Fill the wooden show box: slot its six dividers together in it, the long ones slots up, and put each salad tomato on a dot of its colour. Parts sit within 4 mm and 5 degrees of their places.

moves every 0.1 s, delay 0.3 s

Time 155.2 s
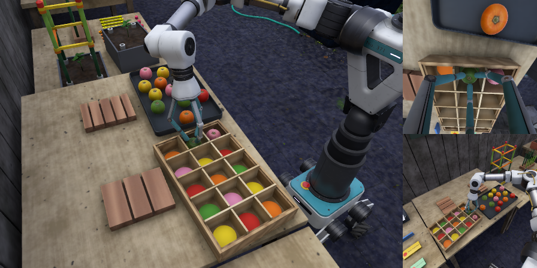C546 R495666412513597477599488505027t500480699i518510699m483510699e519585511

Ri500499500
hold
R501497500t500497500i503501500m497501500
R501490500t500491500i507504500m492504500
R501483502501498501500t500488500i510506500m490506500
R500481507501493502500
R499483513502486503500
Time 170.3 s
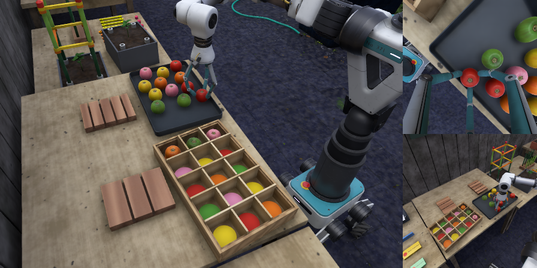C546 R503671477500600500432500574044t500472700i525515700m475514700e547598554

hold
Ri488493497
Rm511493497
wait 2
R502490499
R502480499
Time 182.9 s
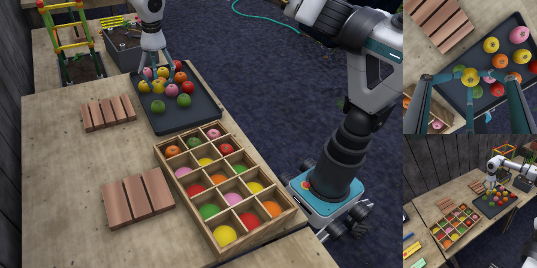C546 R465654464500600500571500571041t500474699i524514700m477513699e527583529

R539498438500507499500e488489468
R539498438500507499500
R539498438499507500500
R539499438499506500500
R539499438499506500500
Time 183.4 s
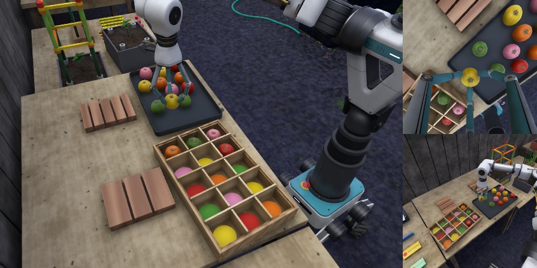C546 R479653440500600501577500564041t500474699i524514700m477513699e523578517

R539498438500506500500e490491455
R539499438500506500500e491491452
R538500439500507500500e495491450
R537503441499507500500
R533508447499506500500
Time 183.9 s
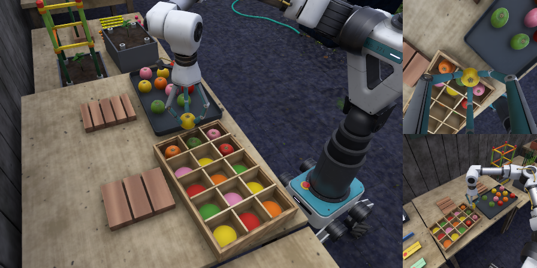C546 R494653415500600501582500557041t500474699i524514700m477513699e518574500

R527514457499505500500
R519523472
R511529485t500509498i487493496m512494496
R505527494500501500500
R503521498
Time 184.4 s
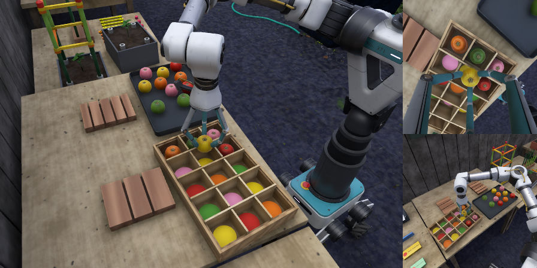C546 R505657395500600500586500551041t500474699i524514700m477513699e517574483

R502512499
R501507500
hold
R501501500t500506498i490494497m509495497
Rt500502499i497498499m503498499
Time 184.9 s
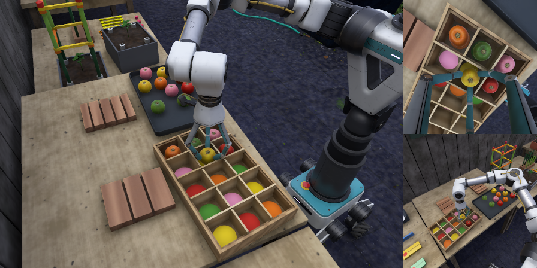C546 R506666394500600500587500550040t500474699i524514699m478513699e516577481

Rt500499500i501500500m499500500
R502497500t500499500i501501500m499501500
R501495500t500497500i502502500m497502500
hold
hold
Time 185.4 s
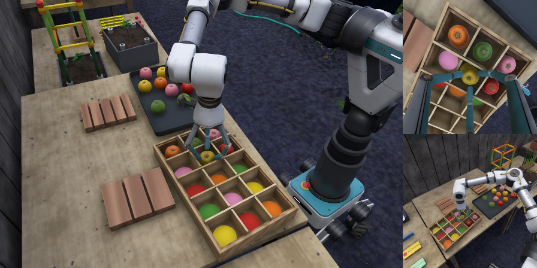C546 R506666394500600500587500550041t500473699i524514699m478513699e516578481

hold
Rm497501500
Rm497501501
Ri502500500
Rt500501500i499498500m499499501
R503498500499500501500t500503501i497497501m502497501
R504497501498500502500t500503501m503497501
R504499503498500503500t500504500i496497500m504497500
R504501503498500503500t500505500i496497500m504498500
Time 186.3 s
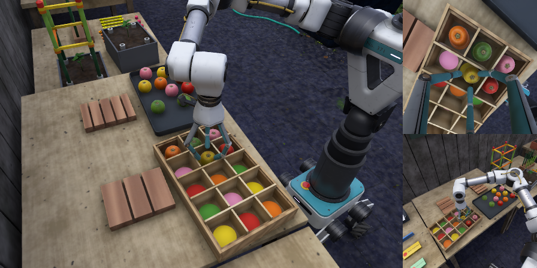C546 R506665394500600500587500550042t500472699i524514700m477514699e516577481

R504503503498500503500t500503499i495497498m504498498
R504502503498500504500t500507498i490495497m510495497
R505501503498500504500t500501500i498500500m501499500
R505500503t500503500i496498500m503498500
R504502502499500502500t500498502i505502502m495503502
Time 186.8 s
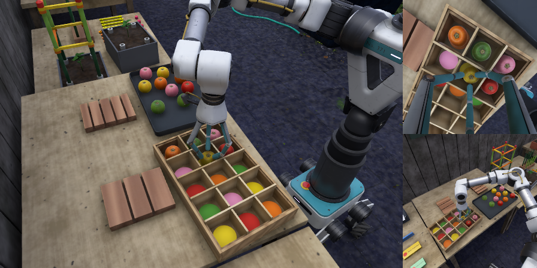C546 R507666395496600497587505550025t500479698i515509698m485509698e516577484

R502503501t500499501i504502501
R500503499e500500500
R498501498
R497500496
R496499496
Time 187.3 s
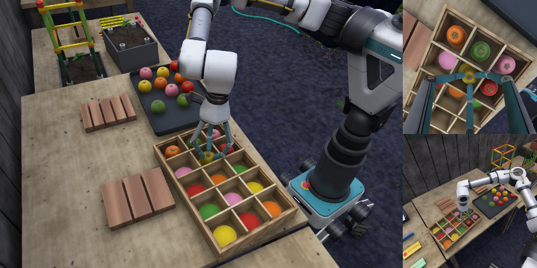C546 R508667396493600496586508550028t500479700i518510700m482510700e516577486

R496499495
R496499495
R498498496
R500497498
R501494499
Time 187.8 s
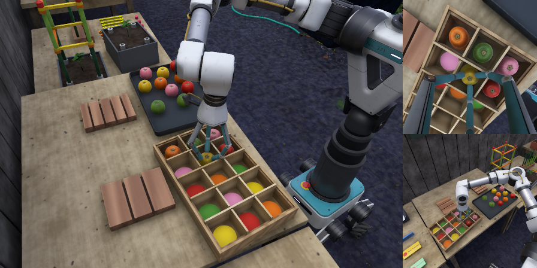C546 R506667394493600496586508550029t500479700i518511700m482511700e516576484

R501492500
R501493500
R501495500
hold
hold
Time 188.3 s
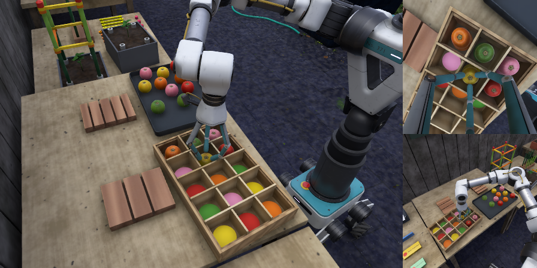C546 R505666394493600496586508550029t500479700i518511700m482511700e516576484

hold
R501490502t500495500i504502500m496502500
R499483506500498501500t500489500i509505500m491505500
R493479522500492500500t500490500i509505500m491505500
R487481539501486500500
R481487556502480499500
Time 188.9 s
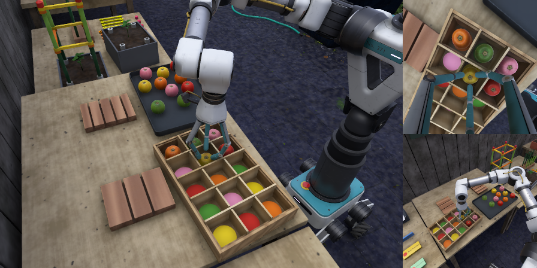C546 R505663394493600496586509550040t500473700i522513700m477513700e516575485

R478492565502477499500e508508561
R476496569502475499500
R476498571502475499500
R476499571502474499500
R476499571503474499500
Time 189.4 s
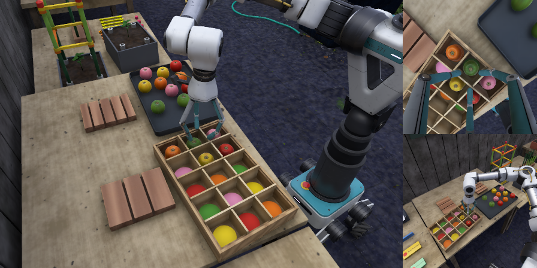C546 R498658414494600496571507570052t500468700i528516700m472516700e519576505

R476499570502474499500
R476498571503474500500e521515548
R476499571502474500500
R476498571502474500500
R476499571502474499500
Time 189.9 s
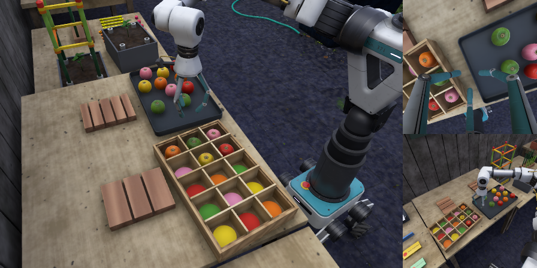C546 R488659442497600496543504590052t500468700i528516700m472516700e526583527

R476500570503475499500
R477501567503476500500
R480503562503477500500
R484510549502480500500
R489517535502484500500
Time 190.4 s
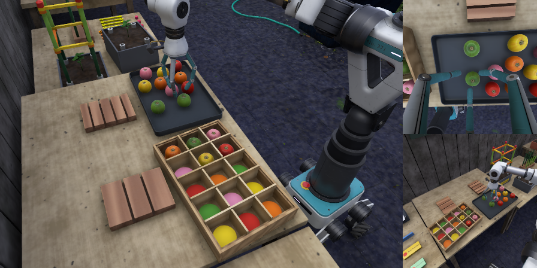C546 R478659470499600498510502599052t500468700i528516700m472516700e535589541

R494519520501489500500
R498517510
R500511503
hold
hold
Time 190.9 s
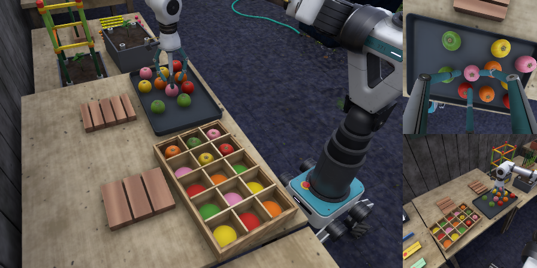C546 R474665484500600500489500599052t500468700i528516700m472516700e539593546

hold
hold
R500504500
R499509501
R498513501
R499512500
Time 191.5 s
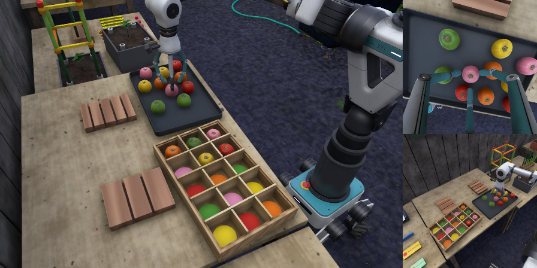C546 R473666485500600500489500599052t500468700i528516700m472516700e539593546

R500508500
hold
hold
Rt500504500i497498500m503498500
Rt500506500i495497500m505497500
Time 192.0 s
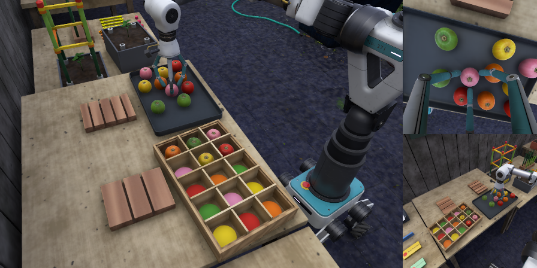C546 R473671485500600500489500599052t500468700i528516700m472516700e538594546

Rt500506500m505497500
Rt500501500i495497500m501499500
Rt500504499i496498499m505497499
Rt500508497i491495497m510494497
Rt500512497i487493496m514492496
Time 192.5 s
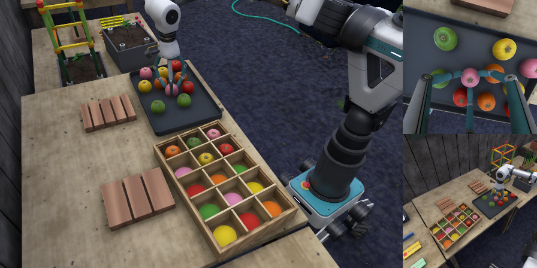C546 R472671485500600500489500599044t500472700i524514700m475515700e538594546

Rt500510497
hold
Rt500509498i488492496m513492496
hold
hold
R502489499
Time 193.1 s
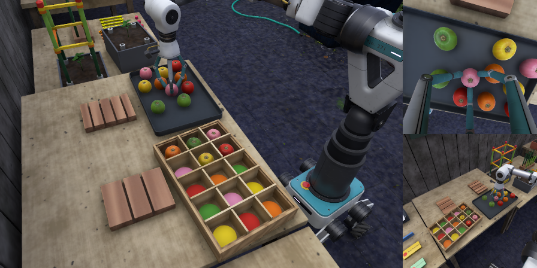C546 R472671485500600500489500599041t500474699i523514699m476514700e538594546

R502479498
R502464494500499500500
R504455488500497500500
R506454473500494500500
R509461457501491500500
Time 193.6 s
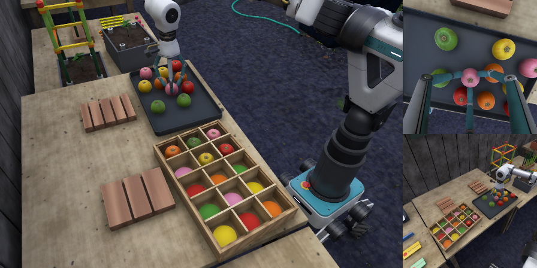C546 R473668485500600500489500599041t500474699i523513699m476514699e538593546

R511473442501489500500
R513484433501487500500
R514492428500487500500
R515497426500486500500
R515498426499487500500
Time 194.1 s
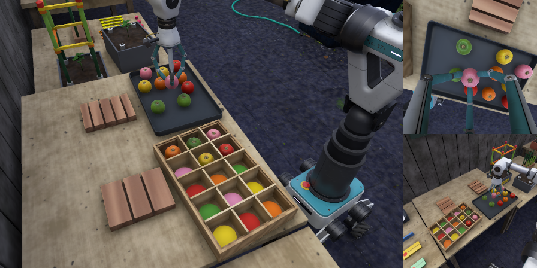C546 R475654471500600500479500598041t500474699i523513699m476514699e532588537

R515499426499487500500
R515499426499487500500e481474447
R514498426500486500500
R514497426500486501500
R514497427500487501500
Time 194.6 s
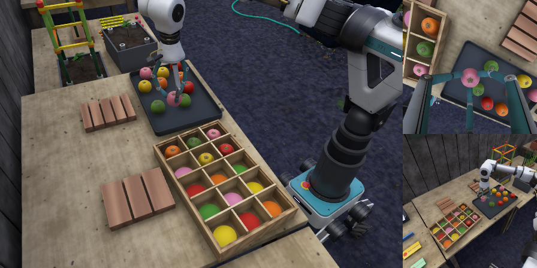C546 R480653442500600500462500592041t500474699i523513699m476514699e522584518

R514498427499487501500
R514499427499487500500
R515501427499487500500e494499436
R515503429499487500500
R513508437500488501500
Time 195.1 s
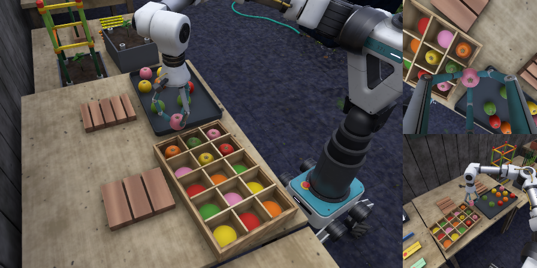C546 R484653413500600500445499584041t500474699i523513699m476514699e517577494

R511515448500489500500
R507524466500492500500
R505531481499495500500
R502529493
R502523498
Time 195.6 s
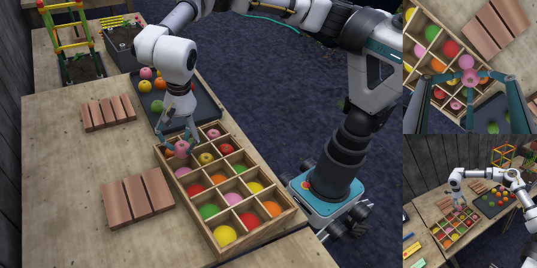C546 R488656388500600501432500574041t500474699i523513699m476514699e516579472

R501513500
R502507500
hold
R502501500t500507498i491495497m510495497
Rt500502499i497498499m503498499
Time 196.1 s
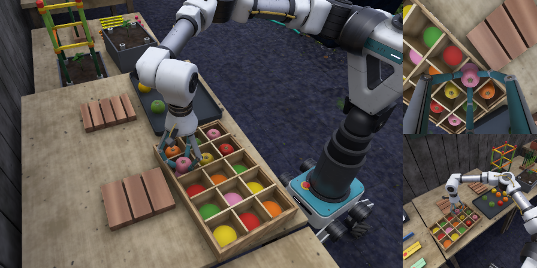C546 R489666385500600500430500571041t500474699i523513699m476514699e515583470

R501499500t500499500i501500500m499500500
R501496500t500499500i501501500m499500500
R501494499t500497500i503502500m498502500
hold
Rt500497500
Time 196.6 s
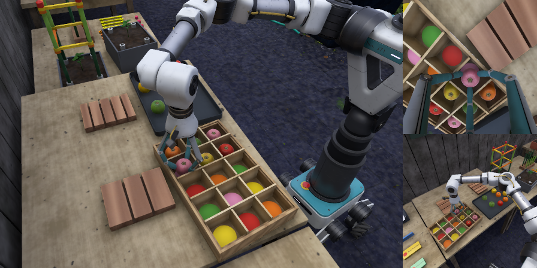C546 R489667385500600500430500571041t500473699i523513699m476514699e515583470

Rt500497501
R502498500
Rt500497501
hold
Rt500501501i498499500m502498500
R501499500500502499500t500504500i496498500m504497500
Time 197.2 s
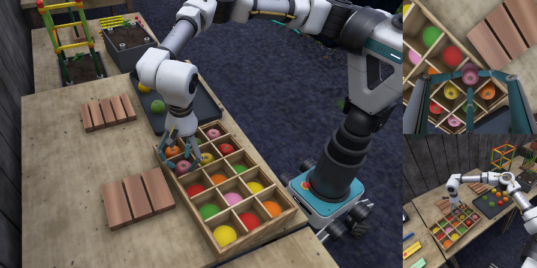C546 R489666385500600500430500572047t500471699i526515699m474516699e515583470

R500499501500504497500t500505500
R498500502499506496500t500504500i496498500m504498500
R498501503499507495500t500501500i499499500m501499500
R498501503499508495500t500505498i494496498m507496498
R498501503499507495500t500501500i499499500m501499500
R499502502t500502500i498499500m503499500
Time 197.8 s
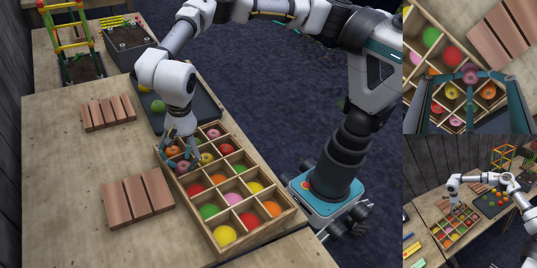C546 R489666385503600499433503574036t500476700i522513699m479512699e515584471

R500503500500503498500t500498501i501501501m498501501
R502503498
R502501495
R502500494
R502499494
